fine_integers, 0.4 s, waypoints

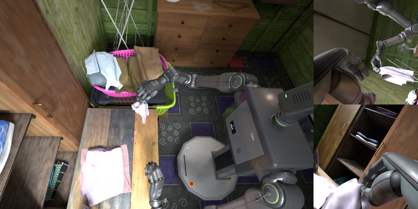R 628 -248 720, 47 36 -81, 73 36 59, 0, tips 18 51 146, 25 68 149, 5 68 149, -15 64 145, -33 66 130. L 579 113 599, 50 -86 -14, 48 40 -78, 40, tips 18 -27 148, 25 -85 149, 5 -84 149, -15 -85 145, -33 -87 130. Camera 624 276 1616, -8 -49 -87, -100 2 8
62830,-24847,71954,14259,23859,8440,0,1795,5099,14559,2533,6803,14861,514,6782,14852,-1498,6366,14472,-3324,6613,13009,57902,11268,59875,1295,19313,-13966,4014,1792,-2665,14820,2506,-8475,14931,501,-8444,14903,-1517,-8508,14470,-3303,-8712,13016

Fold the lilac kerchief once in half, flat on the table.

63025,-17964,76098,10958,26040,9614,0,1893,5871,14245,2480,6212,14667,543,6430,14670,-1499,6405,14474,-3318,6610,13010,56597,10537,60266,2594,17804,-14104,4039,1803,-2643,14822,2504,-8479,14929,503,-8501,14969,-1516,-8512,14466,-3302,-8728,13016
